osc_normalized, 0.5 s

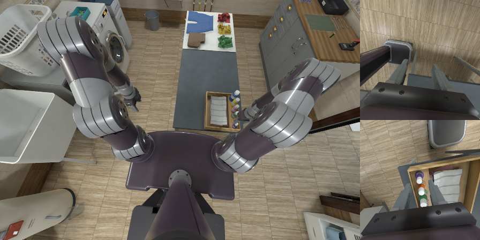R 314 -367 958, 0 0 -100, 0 100 0, 44. L 325 301 1052, 0 0 -100, 100 -1 0, 60. Base. Camera -2 5 1712, 36 3 -93, 9 -100 0

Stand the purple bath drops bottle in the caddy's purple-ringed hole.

[-0.025, 0.172, 0.396, 0.003, 0.009, 0.000, -0.48, 0.000, 0.000, 0.000, 0.000, 0.000, 0.000, -0.29, 0.000, 0.000, 0.000]
